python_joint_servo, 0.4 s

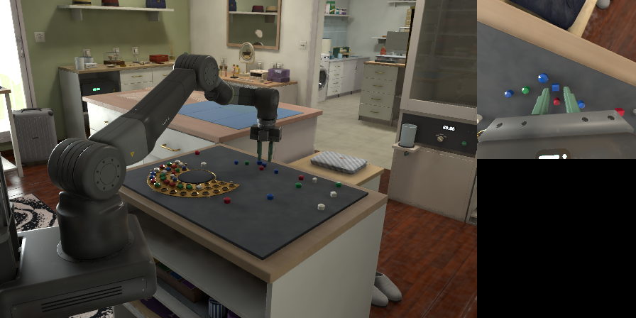R joints -37 75 27 0 79 -12, 693 402 46, 0 0 -100, 76 -65 0, 28. Torso joints 504. Base. Camera 40 -846 533, 38 86 -33, 92 -39 2
arm.servo_j([-0.652, 1.303, 0.466, 0.002, 1.371, -0.213])
arm.gripper.move(0.028)
torso.move(0.504)
base.move(0.000, 0.000, 0.000)

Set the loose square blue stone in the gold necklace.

arm.servo_j([-0.654, 1.319, 0.461, 0.001, 1.358, -0.210])
